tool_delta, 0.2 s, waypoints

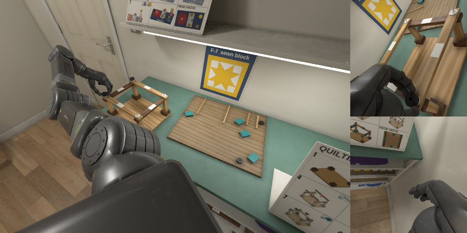R 431 414 -279, -24 97 -8, 92 26 30, 96, tips 15 -12 123, 21 106 124, 4 106 125, -13 107 122, -28 104 102. L -375 449 606, -1 100 0, -96 -1 -29, 24, tips 15 -27 124, 24 -66 126, 7 -66 126, -10 -42 56, -22 -41 51. Base. Head 62 46. Camera 618, 0 72 69, 100 0 0

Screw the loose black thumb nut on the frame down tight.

R499499500 L501501499508499448506t500504500i500496500m500496500r500499500l500500500 B500500500
